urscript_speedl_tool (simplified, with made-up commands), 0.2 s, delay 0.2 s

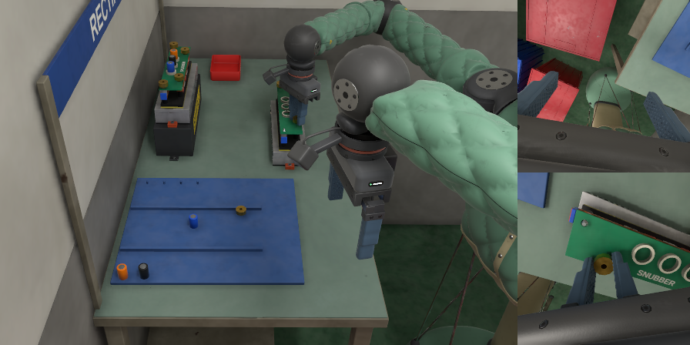R 114 758 1227, 0 100 0, -56 0 83, 22. L 134 508 560, 0 100 0, -21 0 98, 110. Base. Camera 876, 1 61 79, 100 -2 0

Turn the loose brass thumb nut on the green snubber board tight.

right: speedl(in_tool([0.003, -0.003, 0.000, 0.01, 0.00, 1.82]), a=5)
right: rq_move(254)
left: speedl(in_tool([0.000, 0.000, 0.000, 0.00, 0.00, 0.00]), a=5)
left: rq_move(0)
set_base([0.000, 0.000, 0.00])
